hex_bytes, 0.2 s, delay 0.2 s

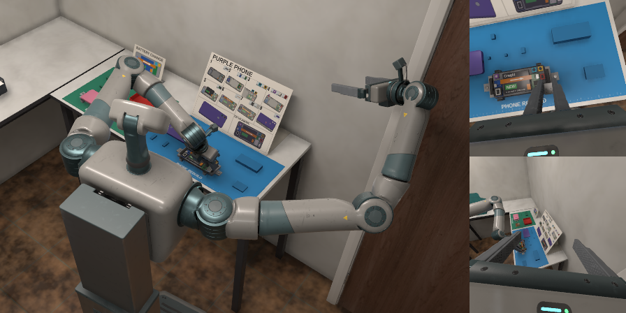R 411 944 1271, -49 44 75, 86 13 49, 128. L -19 1485 1424, 25 91 32, 79 0 -61, 20. Base. Camera 1537, 4 71 70, 100 -5 0

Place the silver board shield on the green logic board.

7FD8037FD8008008000007F67D784B800800800DDF800800800
